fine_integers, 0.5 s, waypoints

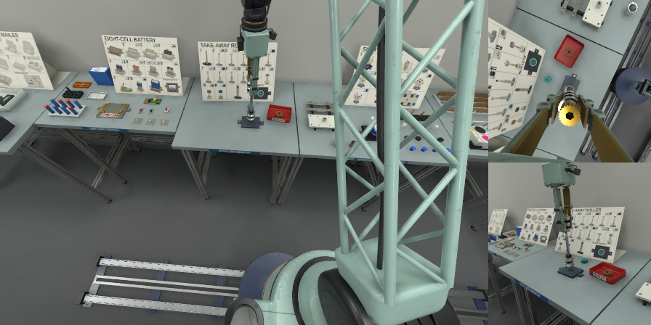R 806 237 233, 0 0 -100, -97 -26 0, 42. Camera 49 215 788, 53 4 -85, 8 -100 0
80603,23651,23303,24870,-19140,-20,4211

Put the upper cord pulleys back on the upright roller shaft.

80523,23652,22277,24872,-19141,-21,3121
